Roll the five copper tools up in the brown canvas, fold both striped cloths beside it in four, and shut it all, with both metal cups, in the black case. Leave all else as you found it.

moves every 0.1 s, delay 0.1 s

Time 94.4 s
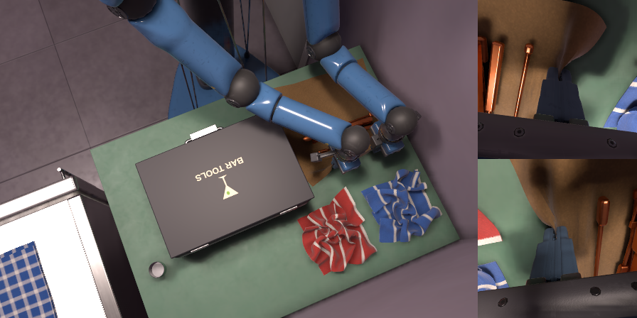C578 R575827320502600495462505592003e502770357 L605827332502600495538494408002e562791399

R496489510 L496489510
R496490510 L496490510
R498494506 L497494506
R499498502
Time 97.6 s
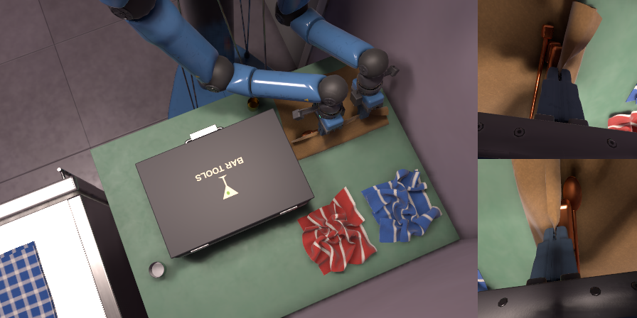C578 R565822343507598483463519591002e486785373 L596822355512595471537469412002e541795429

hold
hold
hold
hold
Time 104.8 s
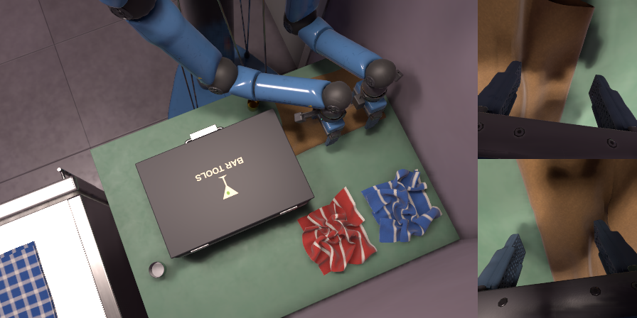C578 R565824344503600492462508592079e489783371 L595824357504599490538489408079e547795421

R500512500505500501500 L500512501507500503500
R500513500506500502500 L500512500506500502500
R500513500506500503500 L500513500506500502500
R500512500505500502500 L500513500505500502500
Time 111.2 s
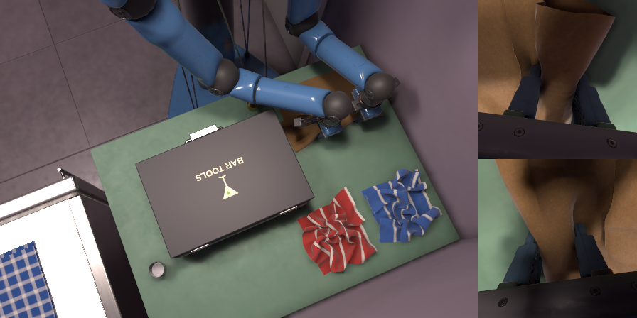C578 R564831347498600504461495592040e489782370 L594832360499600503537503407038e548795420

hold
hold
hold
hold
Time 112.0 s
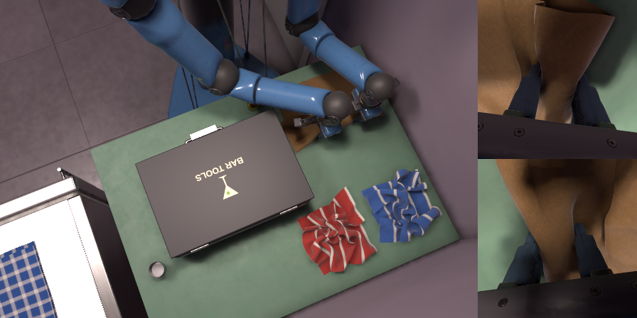C578 R564831347498600504461495592040e490782370 L594832360499600503537503407038e548795420

hold
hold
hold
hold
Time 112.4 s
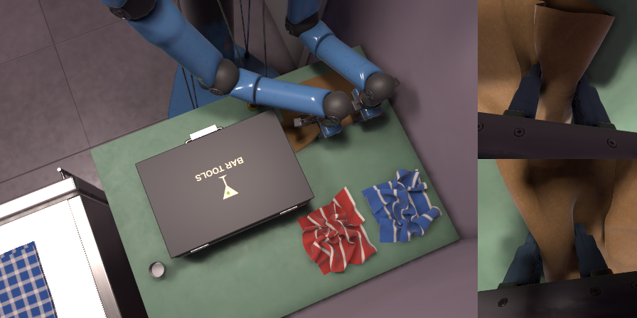C578 R564831347498600504461495592040e490782370 L594832360499600503537503407038e548795420

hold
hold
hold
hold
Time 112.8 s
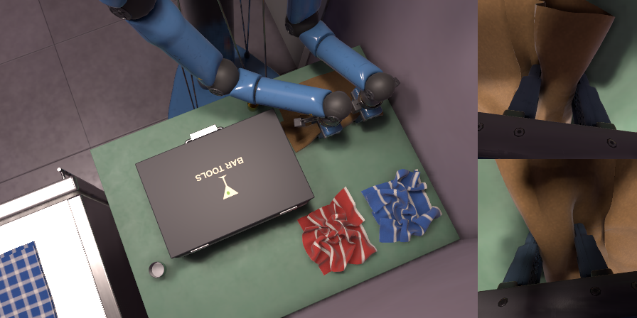C578 R564831347498600504461495592040e490782370 L594832360499600503537503407038e548795420

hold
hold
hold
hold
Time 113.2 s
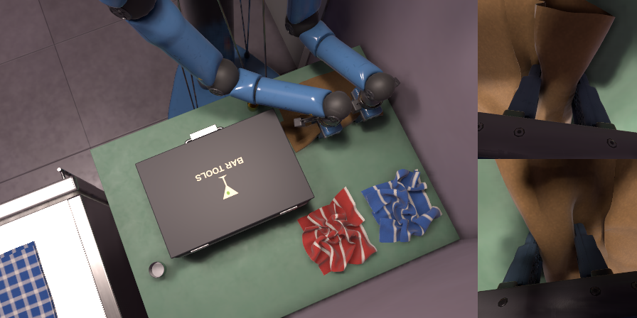C578 R564831347498600504461495592040e490782370 L594832360499600503537503407038e548795420

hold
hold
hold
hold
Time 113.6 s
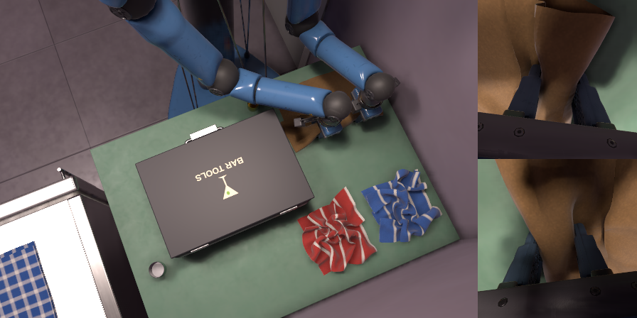C578 R564831347498600504461495592040e490782370 L594832360499600503537503407038e548795420

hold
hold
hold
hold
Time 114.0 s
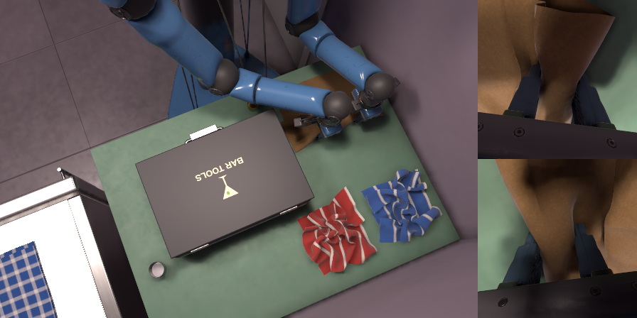C578 R564831347498600504461495592040e490782370 L594832360499600503537503407038e548795420

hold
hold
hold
R500495500500501500512
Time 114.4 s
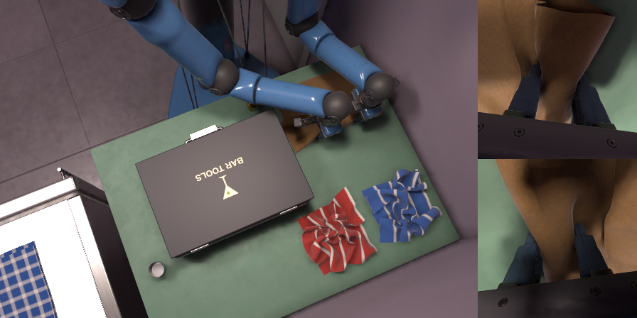C578 R564831347498600504461495592040e490782370 L594832360499600503537503407038e548795420

R500492500500501500520
R500494501
R499497503500500500528
R498499505
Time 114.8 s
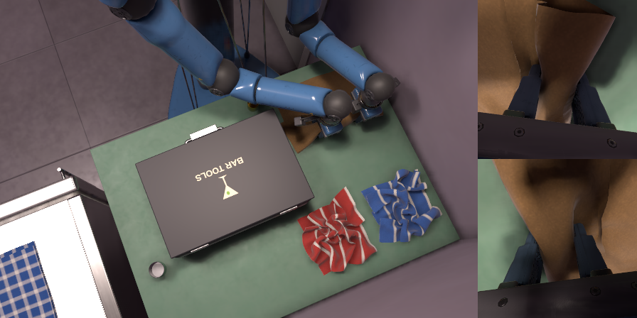C578 R564829348498600504461496592053e490782370 L594832360499600503537503407038e548795420

R498501504
R499503502
R500504500
R500505500
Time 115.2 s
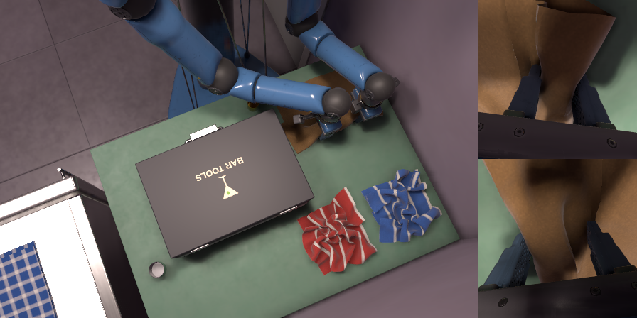C578 R563830349498600504461495592067e489783371 L594832360499600503537503407038e548795420

R500504500
R500502500
hold
hold
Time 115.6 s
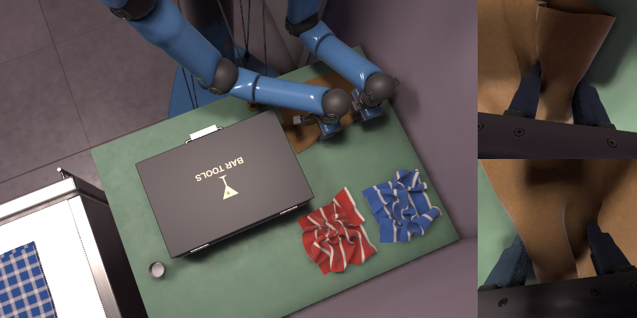C578 R563831349498600504461495592067e489783371 L594832360499600503537503407038e548795420

hold
hold
hold
hold
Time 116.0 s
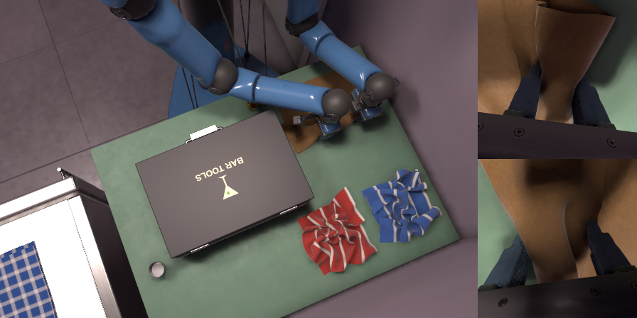C578 R563831349498600504461495592067e489783371 L594832360499600503537503407038e548795420

R500490500499500499500
R500481500497500499513
R499485502
R499493503499500500527
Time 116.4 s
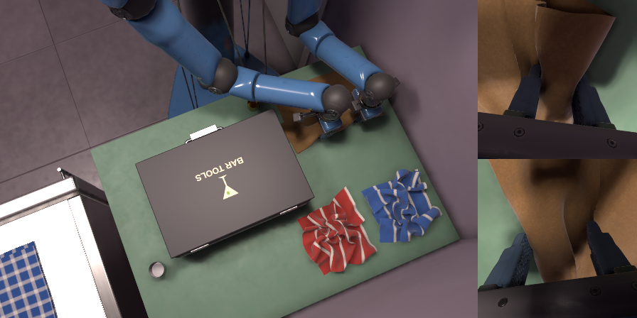C578 R563825349499600502462498592067e489783371 L594832360499600503537503407038e548795420

R499496503500500500500
R499497502
R499498501
hold
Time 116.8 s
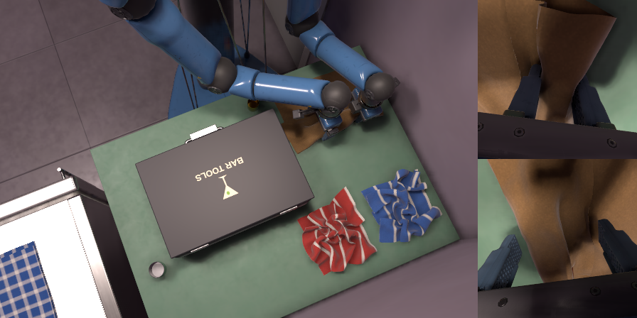C578 R563824350499600502462498592094e488783372 L594832360499600503537503407038e548795420

hold
hold
hold
hold
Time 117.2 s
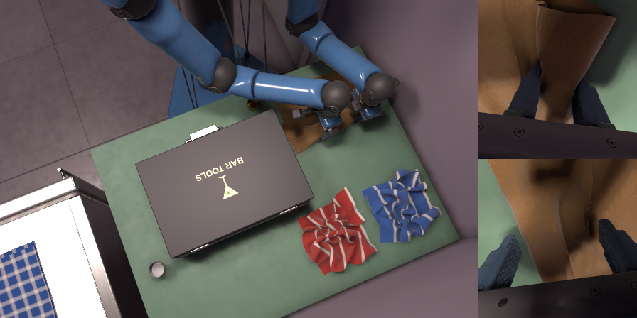C578 R563824350499600502461498592094e488783372 L594832360499600503537503407038e548795420

R501503497501500500496
R502507493
R503509491502500501500
R503509491
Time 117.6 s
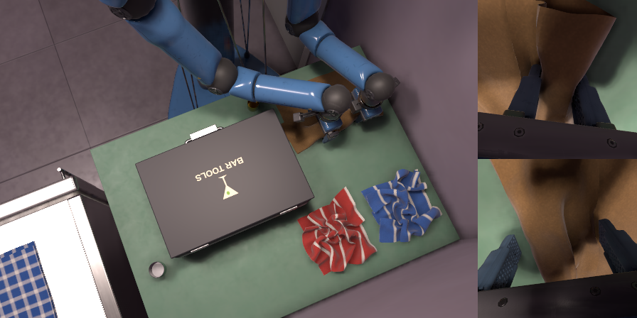C578 R563827348498600503461496592090e489782370 L594832360499600503537503407038e548795420

R502509495501500500496
R500509499
R500509500500500500496
R500508500
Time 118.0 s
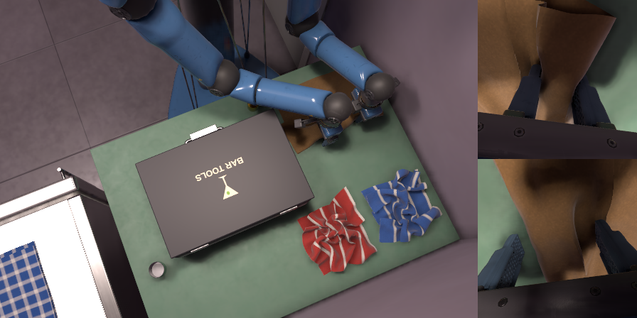C578 R564831346498600505461495592082e490782369 L594832360499600503537503407038e548795420

R500504500500500500497
hold
hold
hold
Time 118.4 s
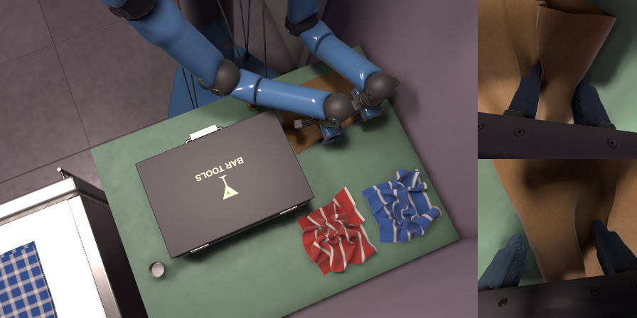C578 R564831347498600505461494592080e490782369 L594832360499600503537503407038e548795420

hold
R500497499
R499491499498500499505
R499492501
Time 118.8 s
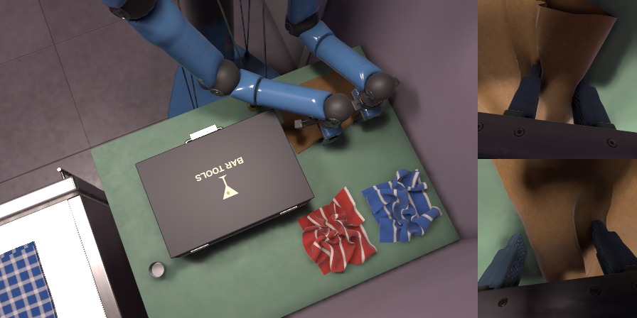C578 R564830346498600504461495592079e490782369 L594832360499600503537503407038e548795420

R499497504500500500510
R498499505
R498500504
hold
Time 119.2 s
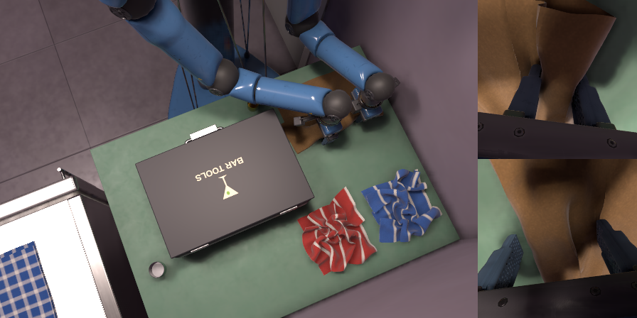C578 R563829348498600504461495592089e489783370 L594832360499600503537503407038e548795420

R500500501
hold
hold
hold
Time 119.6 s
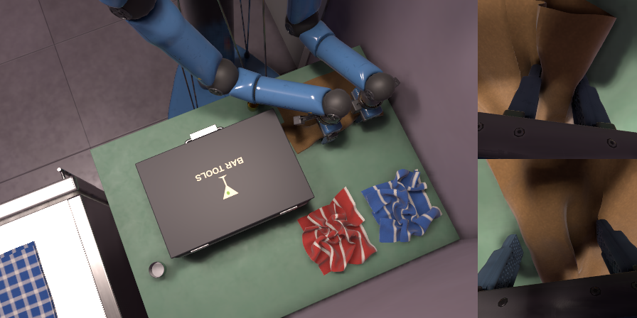C578 R563829348498600504461495592089e489783370 L594832360499600503537503407038e548795420

hold
R500503500
R500507500
R499508500
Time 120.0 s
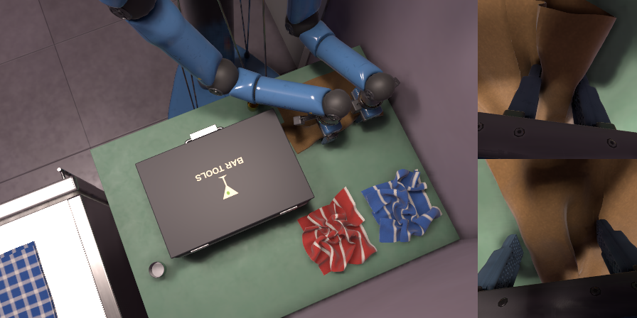C578 R563830348498600504461495592089e489783370 L594832360499600503537503407038e548795420

R500507500
R500504500
R500501500
hold
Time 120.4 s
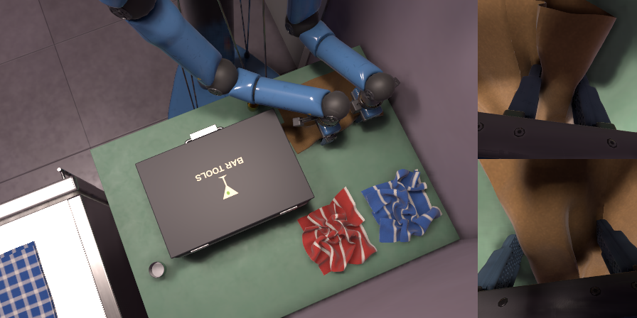C578 R563832348498600504461495592089e489783370 L594832360499600503537503407038e548795420

hold
R500500500500500500496
hold
hold
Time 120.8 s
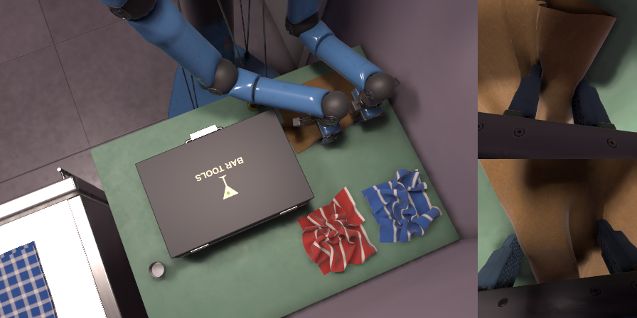C578 R563833348498600504461495592089e489783370 L594832360499600503537503407038e548795420

hold
hold
R500500500500500500496
hold
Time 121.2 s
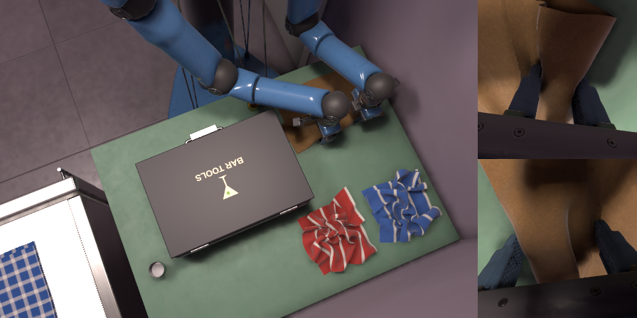C578 R563833348498600504461495592081e489783370 L594832360499600503537503407038e548795420

hold
R500500500500500500496
hold
R500499500500500500496
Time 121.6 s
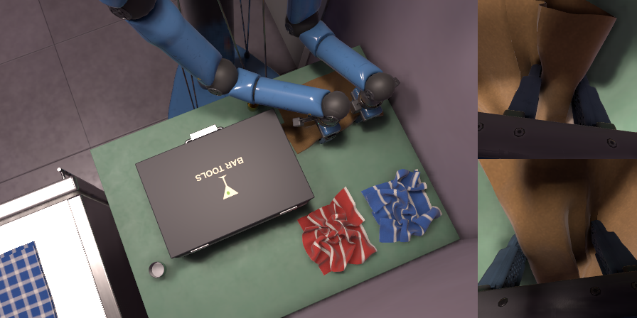C578 R563833348498600504461495592077e489783370 L594832360499600503537503407038e548795420

hold
R500500500500500500496
hold
R500500500500500500496
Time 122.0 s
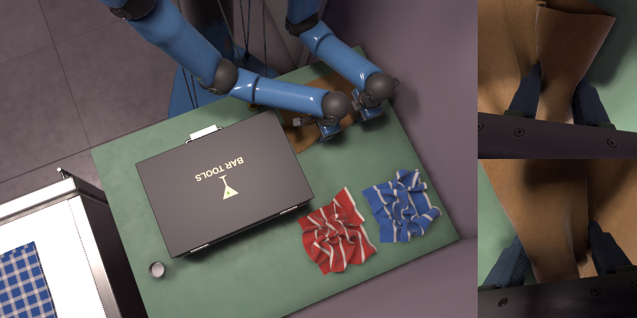C578 R563833348498600504461495592069e489783370 L594832360499600503538503407038e548795420

hold
hold
hold
hold
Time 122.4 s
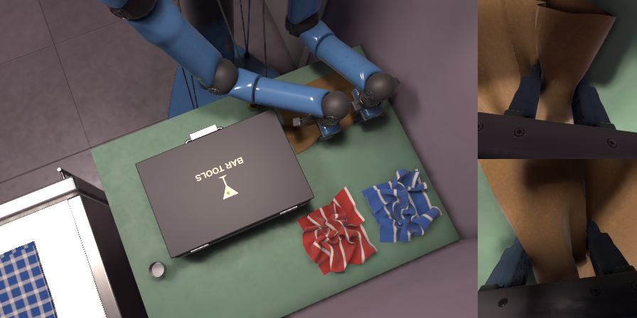C578 R563833348498600505462495592065e489783370 L594832360499600503538503407038e548795420

hold
hold
hold
hold
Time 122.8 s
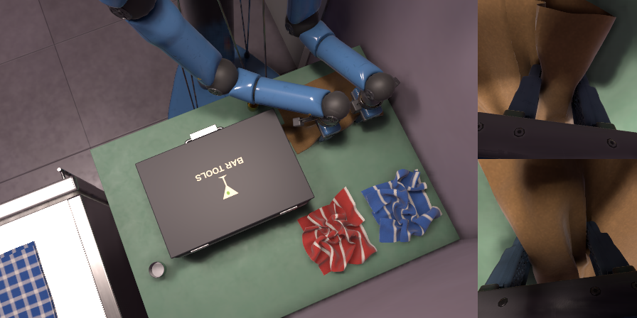C578 R563833348498600504462495592065e489783370 L594832360499600503538503407038e548795420

hold
hold
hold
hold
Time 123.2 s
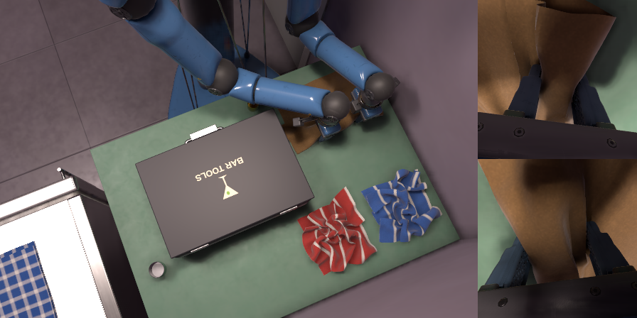C578 R563833348498600504462495592065e489783370 L594832360499600503538503407038e548795420

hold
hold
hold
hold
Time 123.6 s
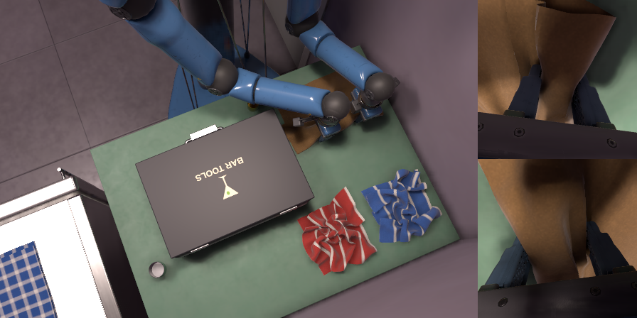C578 R563833348498600504462495592065e489783370 L594832360499600503538503407038e548795420

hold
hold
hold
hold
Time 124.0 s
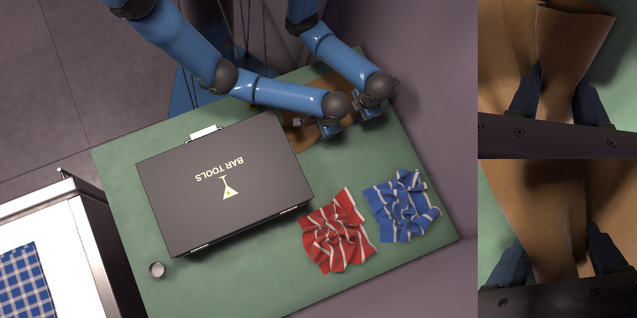C578 R563833348498600504462495592065e489783370 L594832360499600503538503407038e548795420

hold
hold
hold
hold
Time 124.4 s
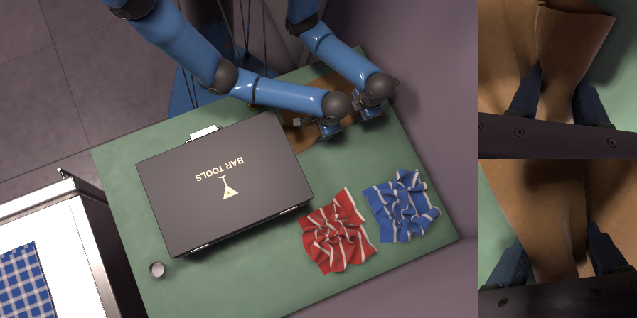C578 R563833348498600504462495592065e489783370 L594832360499600503538503407038e548795420

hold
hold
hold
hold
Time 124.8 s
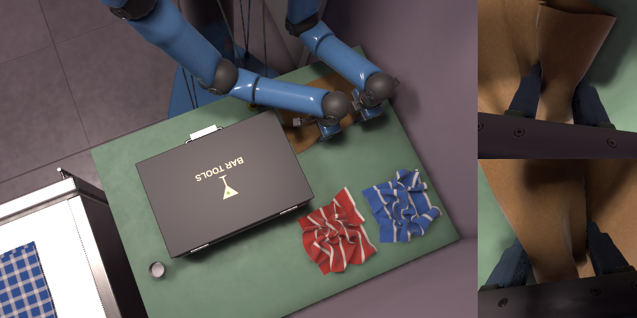C578 R563833348498600504462495592065e489783370 L594832360499600503538503407038e548795420

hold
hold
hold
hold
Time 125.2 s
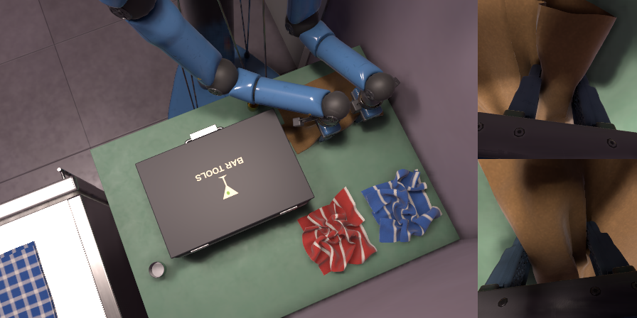C578 R563833348498600504462495592065e489783370 L594832360499600503538503407038e548795420

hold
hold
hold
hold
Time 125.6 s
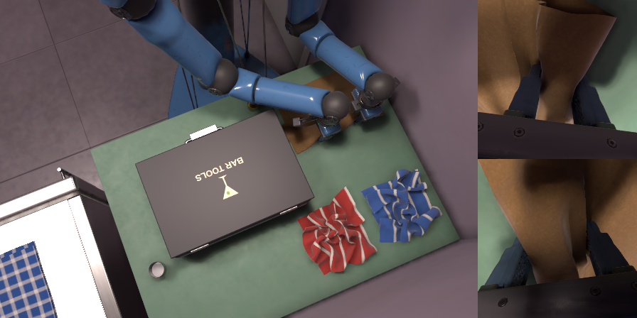C578 R563833348498600504462495592065e489783370 L594832360499600503538503407038e548795420

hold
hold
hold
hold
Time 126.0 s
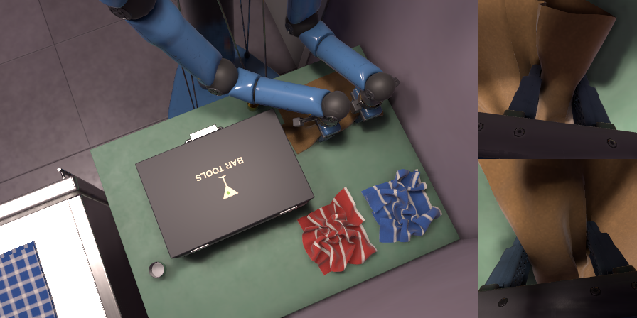C578 R563833348498600504462495592065e489783370 L594832360499600503538503407038e548795420

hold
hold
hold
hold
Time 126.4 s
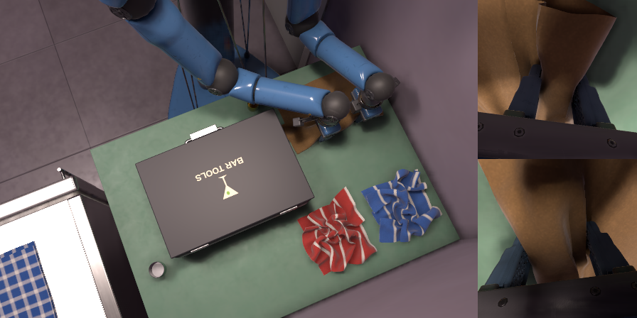C578 R563833348498600504462495592065e489783370 L594832360499600503538503407038e548795420

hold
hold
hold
R500500500500500500496
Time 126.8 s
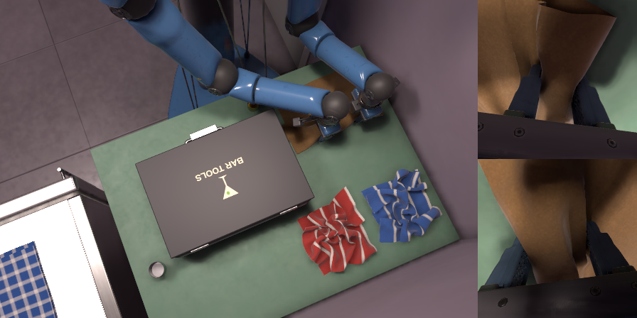C578 R563833348498600504462495592065e489783370 L594832360499600503538503407038e548795420

hold
hold
hold
R500499500500500500505
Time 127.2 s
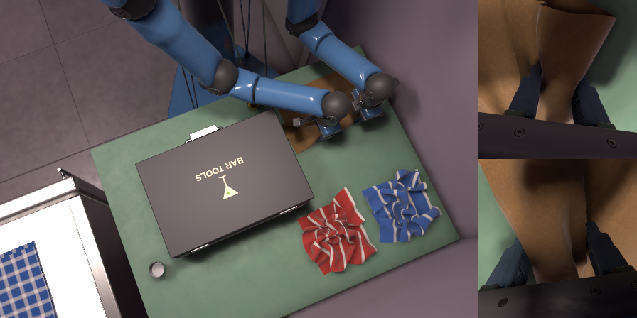C578 R563833348498600505462495592063e489783370 L594832360499600503538503407038e548795420

R500499500499500500505
hold
R500500500500500499506
hold
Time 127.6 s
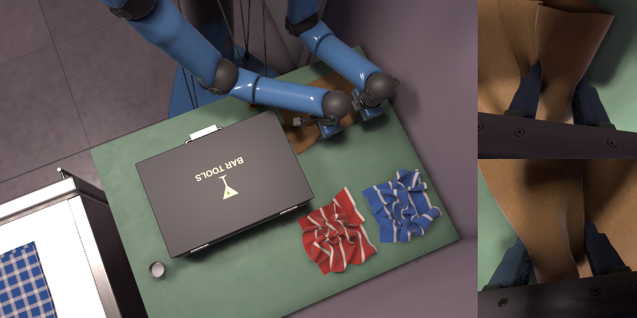C578 R563832348498600504461495592061e489783370 L594832360499600502538502407038e548795420

R500501499500500500505
hold
L500500501500500500500
R500500499
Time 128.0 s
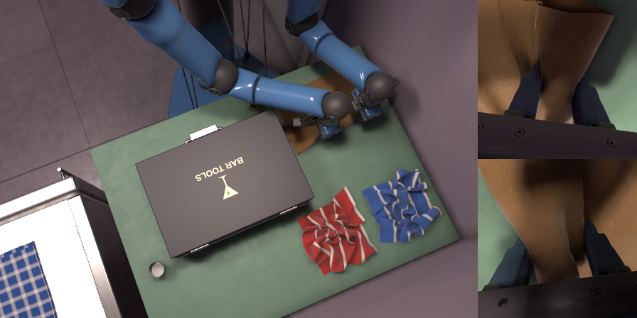C578 R563832348498600505461495592060e489783370 L594832360499600502538502407038e548795420

hold
L500500500
hold
hold
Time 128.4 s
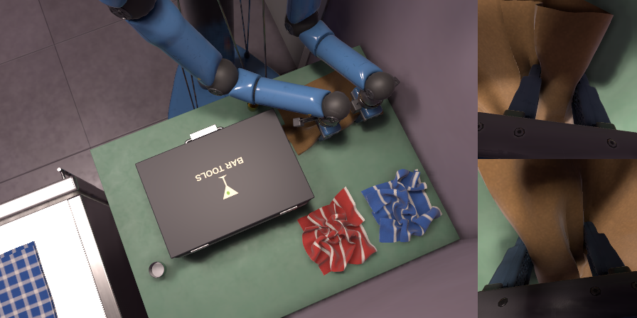C578 R563832348498600505461494592060e489783370 L594832360499600502538502408038e548795420

R500501499
hold
hold
hold
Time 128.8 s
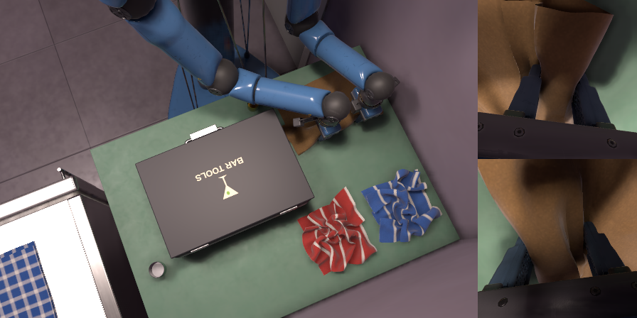C578 R563832348498600505461495592060e489783370 L594832360499600502538502408038e548795420

hold
hold
hold
hold
